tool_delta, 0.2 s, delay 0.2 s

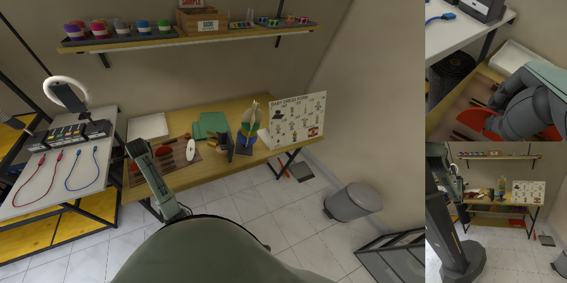R -407 646 440, -19 98 -6, -43 -3 90, 0, tips 21 47 148, 31 65 150, 11 64 150, -14 48 73. Base. Head -11 48. Camera 1543, 0 74 67, 100 0 0

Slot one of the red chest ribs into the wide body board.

R505501475500500500500t503531485i496484493m495483490r500502496 B500500500
